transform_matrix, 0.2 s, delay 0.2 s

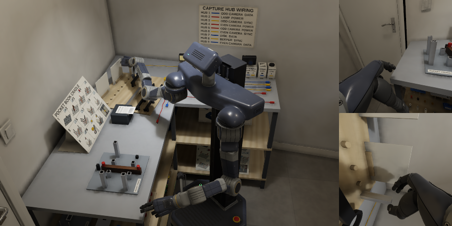R -18 -963 129, -54 -63 -55, 70 -70 12, 39, tips 15 20 124, 23 73 125, 7 73 125, -10 40 66, -21 39 60. L 501 173 38, 15 -58 -80, -95 15 -28, 96, tips 15 12 123, 23 -106 124, 6 -106 125, -10 -40 66, -21 -39 60. Base. Camera 925 1011 1260, -44 -67 -60, -82 57 -5
right matrix: 0.463 0.700 -0.544 -0.018 0.325 -0.705 -0.631 -0.963 -0.825 0.115 -0.554 0.129; gripper: 0.039; thumb: 0.015 0.020 0.124; index: 0.023 0.073 0.125; middle: 0.007 0.073 0.125; ring: -0.010 0.040 0.066; little: -0.021 0.039 0.060
left matrix: -0.279 -0.948 0.149 0.501 -0.805 0.147 -0.575 0.173 0.523 -0.281 -0.804 0.038; gripper: 0.096; thumb: 0.015 0.012 0.123; index: 0.023 -0.106 0.124; middle: 0.006 -0.106 0.125; ring: -0.010 -0.040 0.066; little: -0.021 -0.039 0.060
base: 0.000 0.000 0.000

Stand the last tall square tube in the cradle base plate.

right matrix: 0.462 0.701 -0.543 -0.023 0.323 -0.703 -0.633 -0.971 -0.826 0.117 -0.551 0.124; middle: 0.006 0.074 0.125
left matrix: -0.279 -0.949 0.149 0.501 -0.805 0.146 -0.575 0.174 0.524 -0.280 -0.804 0.038; ring: -0.010 -0.041 0.066; little: -0.021 -0.039 0.061
